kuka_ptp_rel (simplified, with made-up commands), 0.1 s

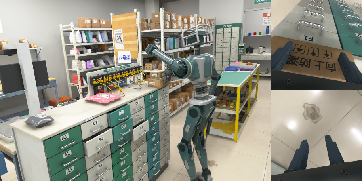R joints 2 57 -85 80 -164 25 -81, 93 -378 583, -1 -1 -100, 44 90 -1, 34. L joints 127 23 -112 134 96 -70 116, 318 72 1104, 28 6 -96, -17 99 1, 90. Torso joints 485. Base. Camera -894 1686 1515, 70 -67 -24, -70 -71 -6

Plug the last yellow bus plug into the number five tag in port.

R: PTP_REL {A1 0.05, A2 -0.01, A3 -0.04, A4 -0.03, A5 0.08, A6 -0.02, A7 -0.06}
L: PTP_REL {A1 -0.60, A2 0.45, A3 -0.58, A4 -1.31, A5 -0.49, A6 0.02, A7 -1.62}
